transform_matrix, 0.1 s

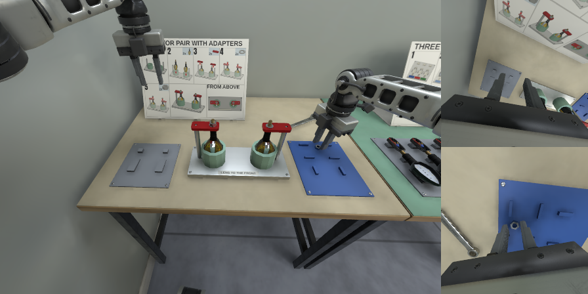R 591 -260 30, -1 0 -100, -90 -43 1, 25. L 586 284 212, 0 0 -100, 29 -96 0, 39. Base. Head 8 44. Camera 121 12 421, 71 10 -70, 14 -99 0
right matrix: 0.429 -0.903 -0.006 0.591 -0.903 -0.429 0.000 -0.260 -0.002 0.005 -1.000 0.030; gripper: 0.025
left matrix: 0.958 0.286 -0.002 0.586 0.286 -0.958 -0.003 0.284 -0.003 0.002 -1.000 0.212; gripper: 0.039
base: 0.000 0.000 0.000
head: 0.145 0.769

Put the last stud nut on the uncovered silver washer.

right matrix: 0.430 -0.903 -0.003 0.591 -0.903 -0.430 0.000 -0.260 -0.001 0.003 -1.000 0.020
head: 0.142 0.768
